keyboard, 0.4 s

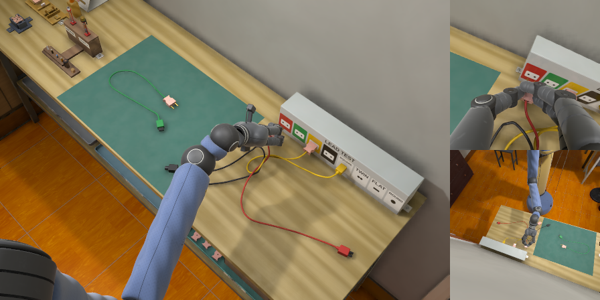R 137 1190 883, 53 64 56, 83 -25 -50, 1, tips 0 -12 176, 15 0 170, -15 24 178. Base. Camera 1261, 0 83 56, 100 0 0

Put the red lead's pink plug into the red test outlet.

> d2 f4 w3 x1
